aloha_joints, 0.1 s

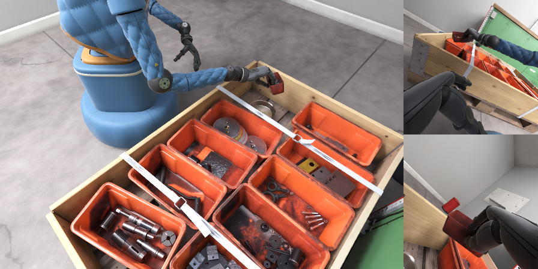R joints 39 19 -33 82 130 23 -117, 741 -185 261, 65 -7 -76, 74 26 61, 0, tips 17 40 123, 24 55 124, 6 52 125, -13 51 121. L joints 3 22 -24 101 83 -46 -14, 346 39 211, -43 -79 -44, -90 41 13, 96, tips 17 13 122, 29 -106 123, 6 -107 125, -18 -107 121. Torso joints 21. Camera 423 -999 965, 1 60 -80, 100 -1 0
[0.058, 0.391, -0.411, 1.759, 1.450, -0.799, -0.239, 1.00, 0.017, 0.013, 0.122, 0.029, -0.106, 0.123, 0.006, -0.107, 0.125, -0.018, -0.107, 0.121, 0.673, 0.331, -0.573, 1.435, 2.263, 0.393, -2.036, 0.00, 0.017, 0.040, 0.123, 0.024, 0.055, 0.124, 0.006, 0.052, 0.125, -0.013, 0.051, 0.121, 0.021]

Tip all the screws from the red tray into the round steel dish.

[0.058, 0.391, -0.411, 1.759, 1.451, -0.799, -0.239, 1.00, 0.017, 0.013, 0.122, 0.029, -0.106, 0.124, 0.006, -0.107, 0.125, -0.018, -0.107, 0.121, 0.628, 0.246, -0.430, 1.388, 2.006, 0.212, -1.883, 0.00, 0.019, 0.064, 0.112, 0.023, 0.038, 0.116, 0.006, 0.042, 0.119, -0.013, 0.049, 0.120, 0.021]
